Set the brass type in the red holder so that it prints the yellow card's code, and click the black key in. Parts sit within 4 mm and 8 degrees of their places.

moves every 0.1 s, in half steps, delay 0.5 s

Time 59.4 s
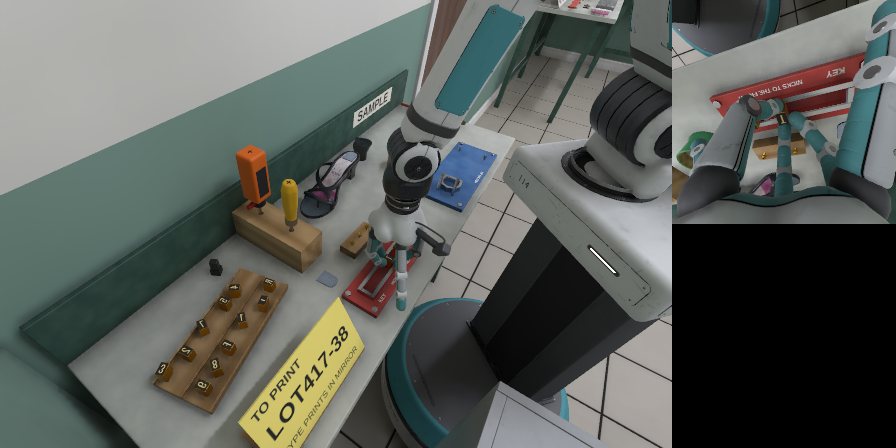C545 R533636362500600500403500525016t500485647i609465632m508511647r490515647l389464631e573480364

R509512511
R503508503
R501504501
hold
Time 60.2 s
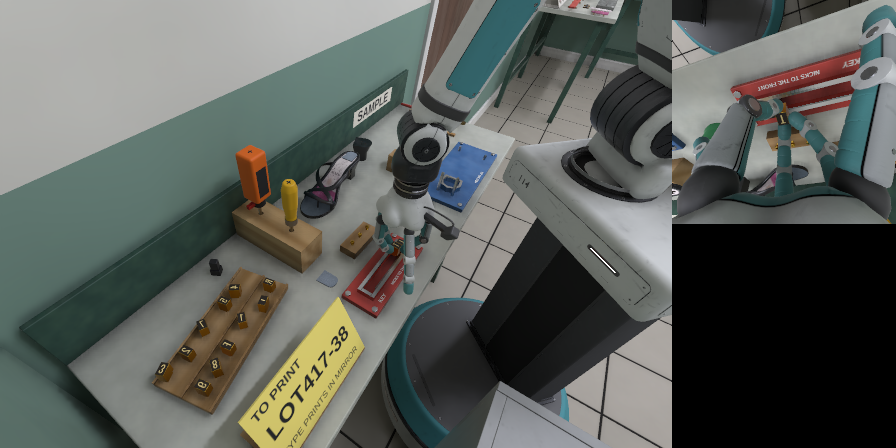C545 R536633367500600500403500525016t500485647i605466635m508511646r490515647l391465633e578477367

R501498501499496499500
R501500501499494499500
R501502501
R501504501500498500500
R501506501
R501510501
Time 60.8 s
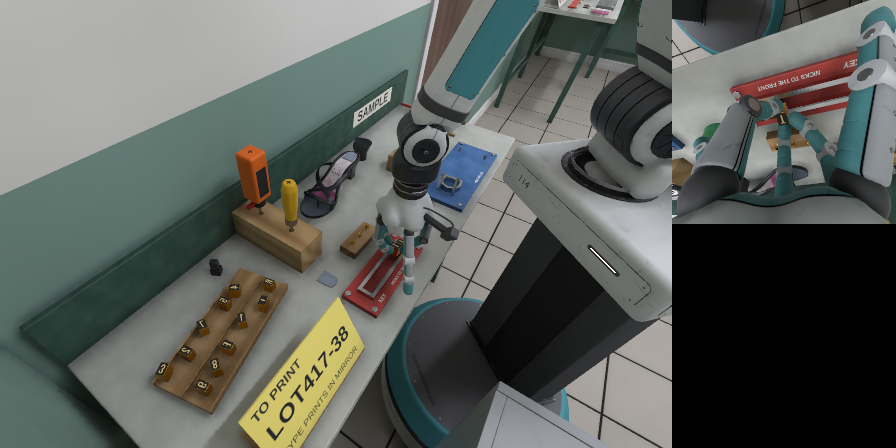C545 R536633367500600500403500525016t500485647i605466636m508511646r490515647l391465633e578478367

R501512501
R503512503
R503508503t500504498m499501500r501495498
R503504503
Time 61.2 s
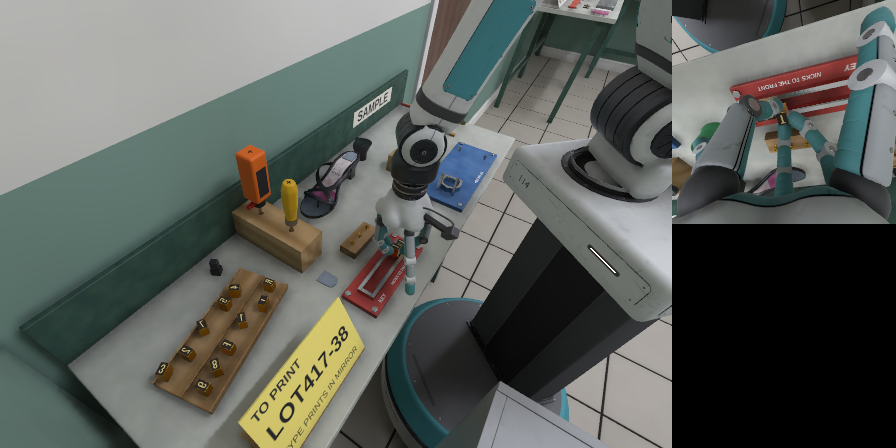C545 R536634367501600499402501522016t500485647i605466636m508511646r490515647l391465633e577478367

hold
R501500501
Rm499498499r502496498
hold
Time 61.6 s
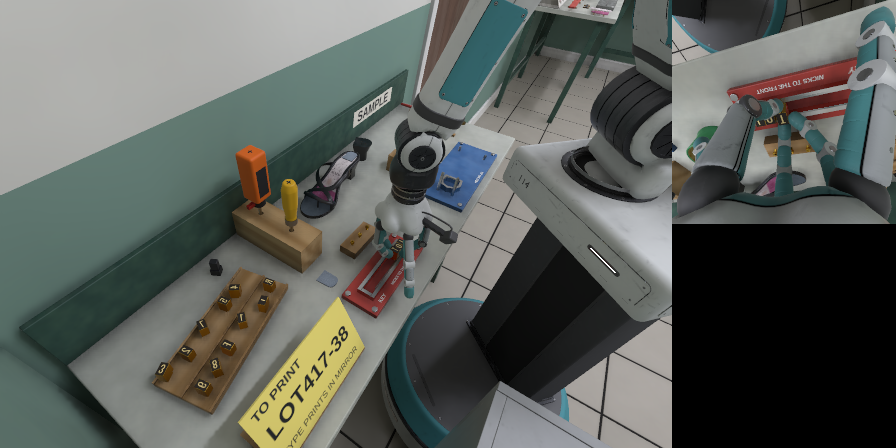C545 R537637367501600499402501522016t500485647i605466636m508511646r490515647l391465633e574479367

hold
Rt500502499m500499500r501498499
Rt500501500m500501500r500499500
Rt500499500r500501500
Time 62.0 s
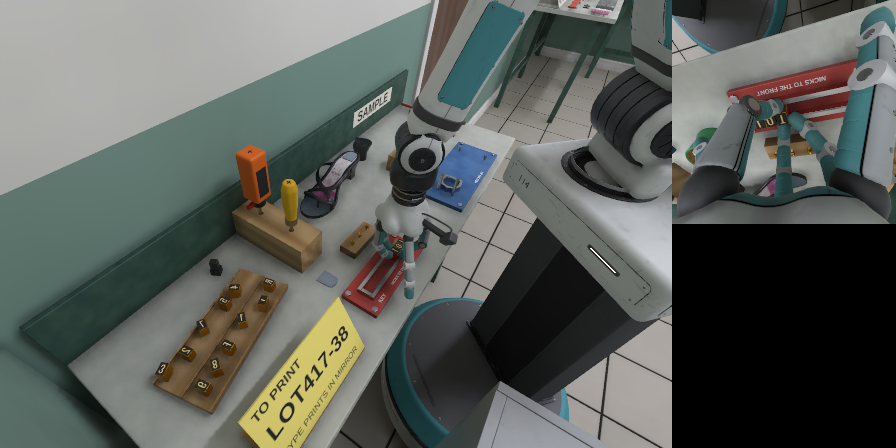C545 R537637368501600499402501522016t500485647i605466636m508512646r489515647l391465633e573480367

Rm501502500r499501500
Rt500499499
Rt500499500m501502500r499501500
Rt500494500i501500500m503505500r497504500
Rt500495500i504499497m504505501l498499498
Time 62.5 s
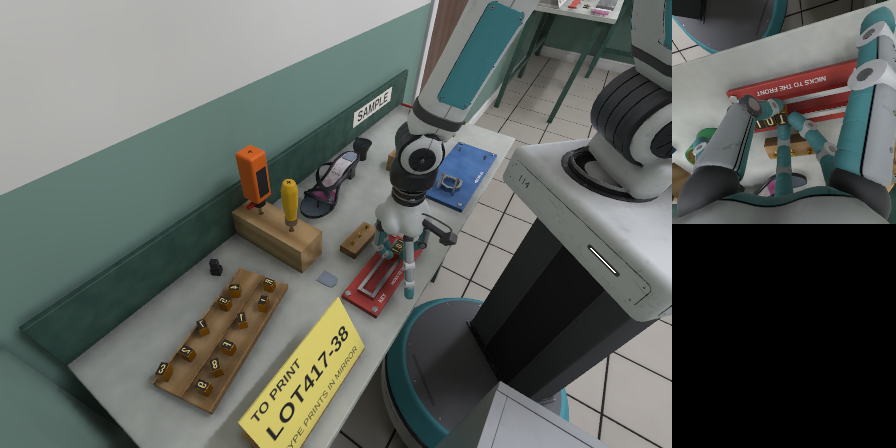C545 R537637368501600499402501522017t500484648i605466636m508511646r489515647l391465633e573480367

Rt500496499i506498495l497499497
Rt500499499i504499497m502502500r500500499
Ri504499496m501501500l497499497
R501496501i503499497r501498500
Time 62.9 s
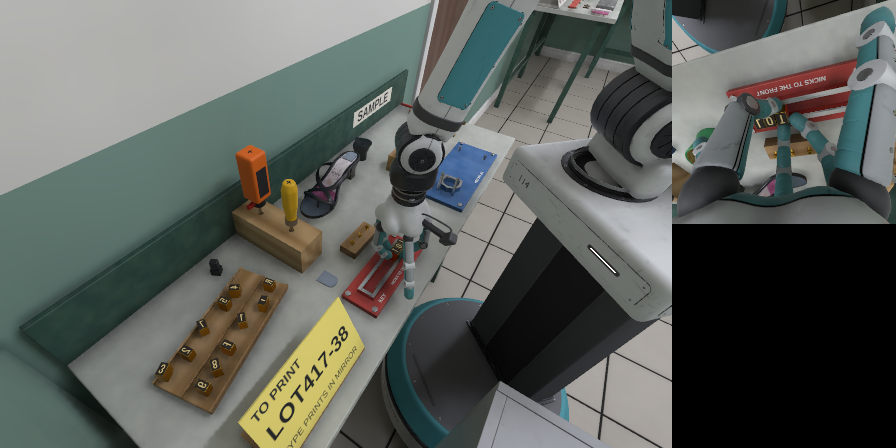C545 R537637368501600499402501522020t500482647i605466636m509513646r488517647l391465633e573480367

R501492501r501499500
R501486501r501499500
R500476500500498500500
R497464497500496500500i501500499
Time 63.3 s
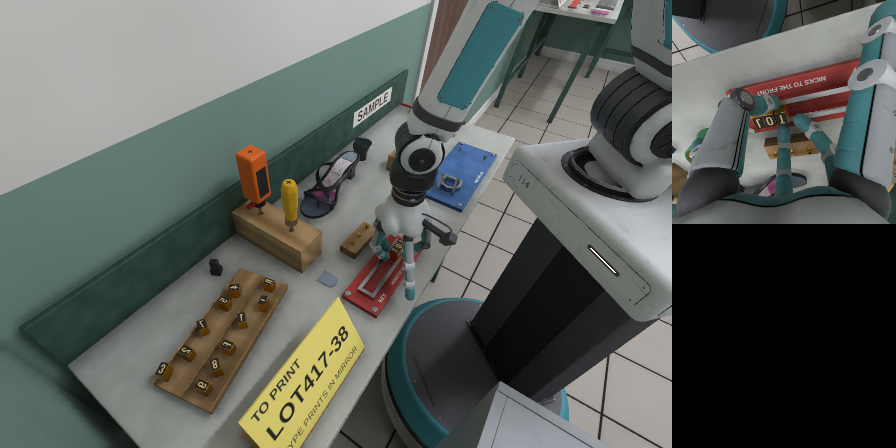C545 R537637368501600499402501522029t500478646i610464632m512517647r486519647l389464631e573480367

R490456491500492500500
R479450481499488499500
R466446472499480499500
R454446464500472500500
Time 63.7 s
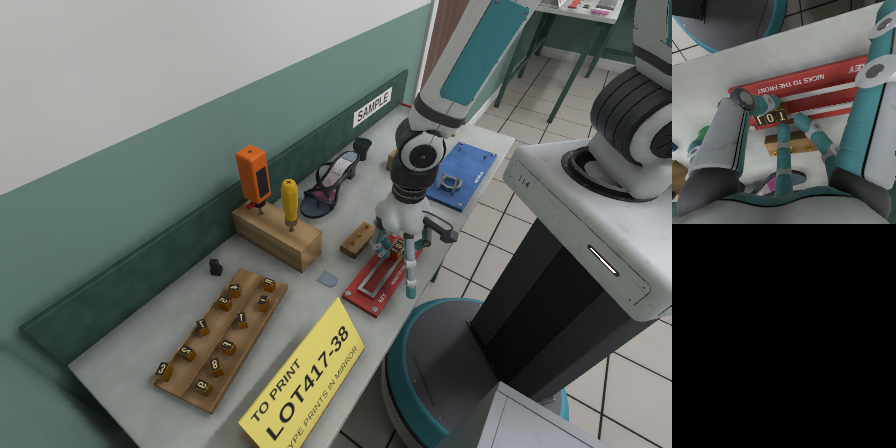C545 R537635368501600499402501522028t500478646i612464630m512518647r487518647l387463629e575479367

R444452452500466500500
R433460443500460500500
R424470438499456499500
R420480434499454499500
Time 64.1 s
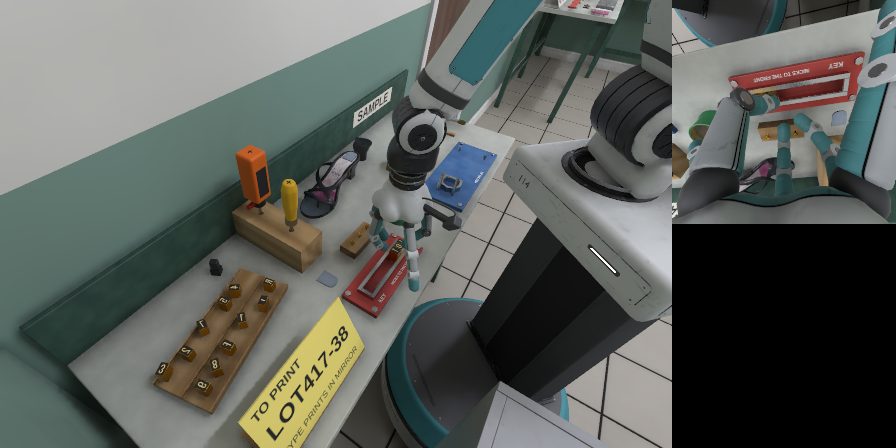C545 R533625364502600499401502514028t500478646i613464629m512518647r487518647l387463629e583475366

R417488431499452501500
R418494430499452501500
R420498434497452500500
R421500438497452500500
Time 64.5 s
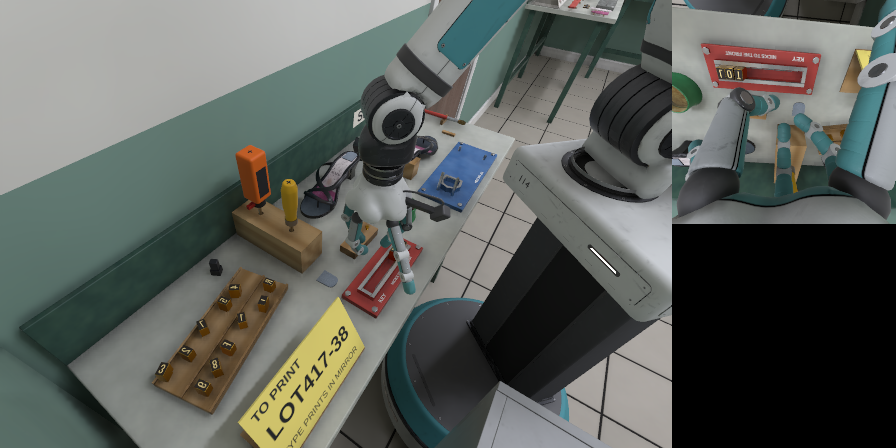C545 R519615353502600500401502486028t500478646i613464629m512518647r487518647l387463629e585475363

R427500443499452501500
R431498449499452501500
R435498458499452501500
R441498466499452501500
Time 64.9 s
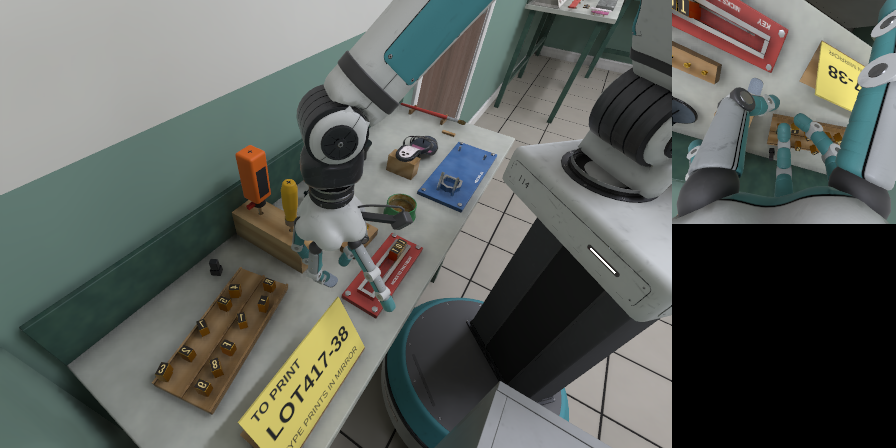C545 R501613337502600501413502451028t500478646i613464629m512518647r487518647l387463629e574480356

R448498475499452501500
R454498480499452501500
R457498485499452501500
R457498488499450501500
